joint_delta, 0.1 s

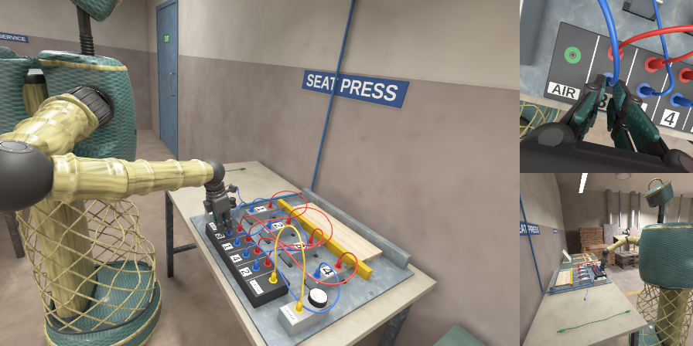R joints 131 89 32 131 -109 -63 31, 535 -435 99, 26 7 -96, 26 -97 0, 14. Torso joints 719. Base. Camera 369 -1215 649, 31 87 -38, 95 -29 12

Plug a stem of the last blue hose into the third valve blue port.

R495496495498494510504486 B500500500
